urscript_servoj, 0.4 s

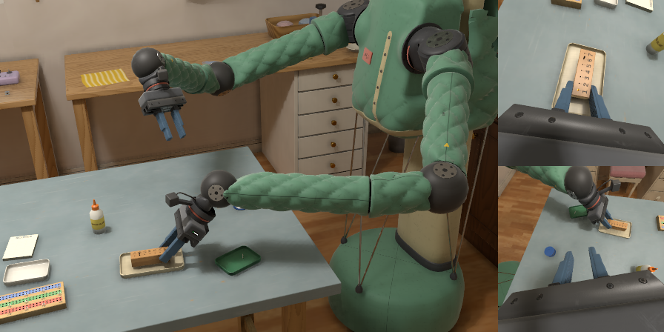R joints 73 8 -53 73 -90 82 -51, 889 206 227, -9 69 -72, 96 26 13, 30. L joints 65 54 -66 86 -122 51 24, 994 425 28, 67 -12 -73, -18 -98 0, 30. Torso joints 573. Camera 1213 1591 856, -31 -83 -46, -93 37 -4
servoj([1.2707, 0.1322, -0.9194, 1.2736, -1.5725, 1.4398, -0.8883]) # right
rq_move(186) # right
servoj([1.1275, 0.9370, -1.1585, 1.5034, -2.1280, 0.8922, 0.4258]) # left
rq_move(186) # left
set_torso([0.573])

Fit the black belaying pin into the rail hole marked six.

servoj([1.1223, 0.9347, -1.1591, 1.4989, -2.1314, 0.8852, 0.4259]) # left
rq_move(210) # left
